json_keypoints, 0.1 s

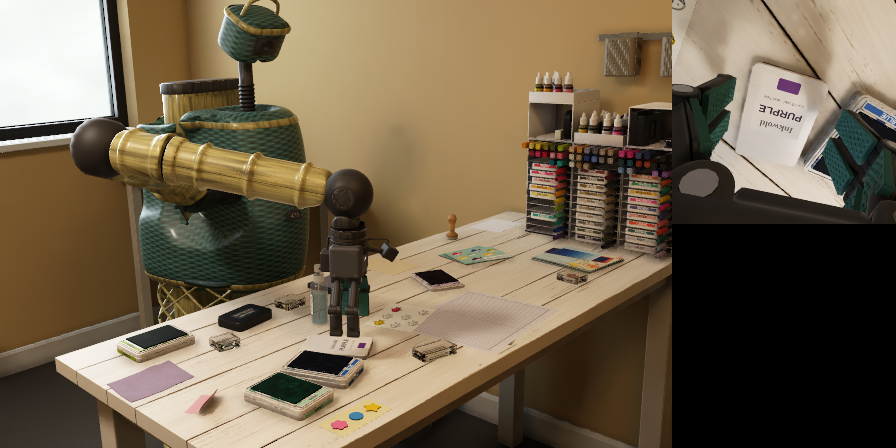R 754 -486 57, 0 -1 -100, 44 -90 1, 91. Base. Camera 1506 -1471 542, -60 76 -24, 79 61 -3
{"arm": {"points": [754.0, -484.6, 177.2, 728.9, -435.5, 56.9, 778.2, -535.5, 57.5]}, "base": [0.0, 0.0, 0.000]}

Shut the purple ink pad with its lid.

{"arm": {"points": [753.4, -484.6, 168.5, 728.4, -435.5, 48.2, 777.6, -535.5, 48.9]}}
